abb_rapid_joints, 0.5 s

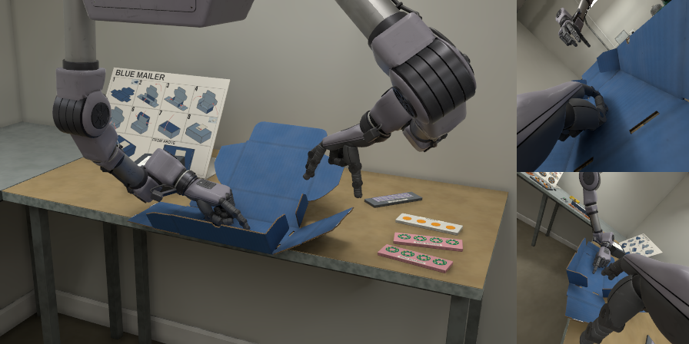R joints -38 48 111 -91 54 93, 208 -242 974, 3 13 -99, 19 97 14, 96, tips 16 -13 123, 26 104 125, 5 106 125, -11 40 66, -27 37 59. L joints -10 1 58 -108 68 47, 269 39 785, 10 -41 -91, 0 91 -41, 0, tips 33 -79 92, 26 -110 121, 5 -41 64, -11 -37 59, -27 -36 55. Torso joints 627. Base. Camera -983 -657 1415, 85 42 -32, 44 -90 1
T_ROB_R: MoveAbsJ [-38.2,47.9,111.2,-91.0,54.4,92.6], vmax, fine, tool0;
T_ROB_R: g_MoveTo 96.0;
T_ROB_R: Set_thumb [15.6,-12.5,122.8];
T_ROB_R: Set_index [25.8,104.2,124.9];
T_ROB_R: Set_middle [5.0,106.3,125.3];
T_ROB_R: Set_ring [-11.3,39.9,65.7];
T_ROB_R: Set_little [-27.0,37.4,59.4];
T_ROB_L: MoveAbsJ [-9.6,1.2,57.9,-107.9,68.2,47.0], vmax, fine, tool0;
T_ROB_L: g_MoveTo 0.0;
T_ROB_L: Set_thumb [32.5,-79.2,92.5];
T_ROB_L: Set_index [26.4,-109.9,121.0];
T_ROB_L: Set_middle [5.0,-40.5,63.9];
T_ROB_L: Set_ring [-11.2,-37.3,58.7];
T_ROB_L: Set_little [-26.9,-36.2,54.6];
Set_torso [627.2];
Set_base [0.0,0.0,0.0];

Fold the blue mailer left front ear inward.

T_ROB_R: MoveAbsJ [-33.1,38.6,112.4,-101.9,62.3,97.3], vmax, fine, tool0;
T_ROB_R: g_MoveTo 82.3;
T_ROB_R: Set_thumb [15.0,2.0,124.4];
T_ROB_R: Set_index [24.7,95.6,125.6];
T_ROB_R: Set_middle [5.0,97.6,125.3];
T_ROB_R: Set_ring [-11.2,39.5,65.0];
T_ROB_R: Set_little [-26.9,37.3,59.0];
T_ROB_L: MoveAbsJ [-14.8,2.0,69.2,-109.9,66.5,52.9], vmax, fine, tool0;
T_ROB_L: Set_thumb [33.3,-71.2,100.6];
T_ROB_L: Set_index [26.4,-105.0,123.8];
T_ROB_L: Set_middle [5.0,-40.6,63.7];
T_ROB_L: Set_ring [-11.0,-36.5,59.3];
T_ROB_L: Set_little [-26.6,-36.3,54.5];
Set_base [-0.1,0.0,0.0];
